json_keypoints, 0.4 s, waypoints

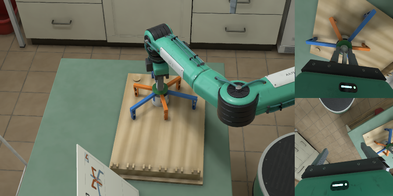R 496 19 1117, 0 0 -100, 0 100 0, 110. L 656 348 939, 0 0 -100, -55 83 0, 27. Camera 193 1358 2032, 31 -62 -72, -90 -42 -3
{"right": {"points": [496.1, 19.1, 1237.4, 495.9, -46.2, 1117.5, 495.9, 83.8, 1117.3]}, "left": {"points": [655.8, 348.8, 1059.4, 643.2, 367.9, 939.3, 669.1, 328.9, 939.5]}}

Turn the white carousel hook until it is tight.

{"right": {"points": [497.4, 19.5, 1238.0, 497.3, -45.7, 1118.1, 497.2, 84.3, 1117.9]}, "left": {"points": [655.3, 346.8, 1048.0, 659.7, 356.2, 928.1, 652.4, 337.5, 928.0]}}
